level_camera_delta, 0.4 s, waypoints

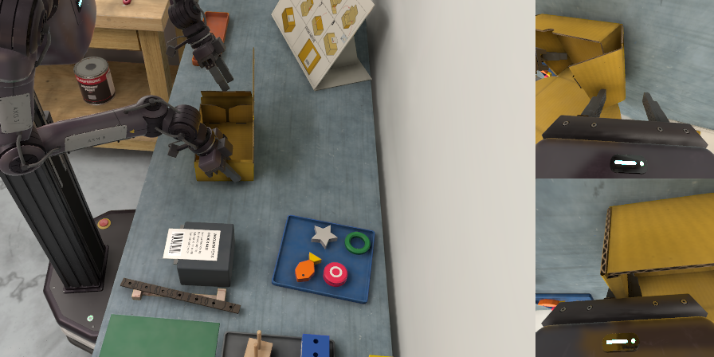R -64 997 850, 53 85 0, 1 0 100, 9. L -97 914 1110, 50 79 -35, 9 35 93, 66. Base. Camera 1020, 1 77 64, 100 -2 0

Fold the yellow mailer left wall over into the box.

R499516499499501497491 L509511465493502499501 B500500500
